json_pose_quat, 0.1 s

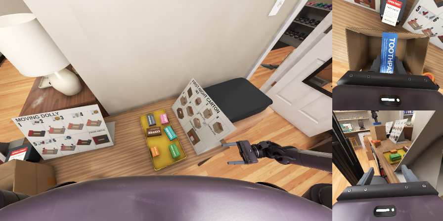R 286 -327 132, -3 98 -21, 100 4 0, 80. L 96 749 259, 18 12 -98, 56 -83 0, 36. Base. Head 0 54. Camera 125 1 751, 59 0 -81, 0 -100 0
{"right": {"position": [0.286, -0.327, 0.132], "rotation": [0.451, -0.540, -0.560, -0.437], "gripper": 0.080}, "left": {"position": [0.096, 0.749, 0.259], "rotation": [0.030, -0.951, -0.290, -0.103], "gripper": 0.036}, "base": [0.000, 0.000, 0.000], "head": [0.002, 0.944]}

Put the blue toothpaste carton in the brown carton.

{"left": {"position": [0.096, 0.748, 0.259], "gripper": 0.033}, "head": [-0.001, 0.943]}
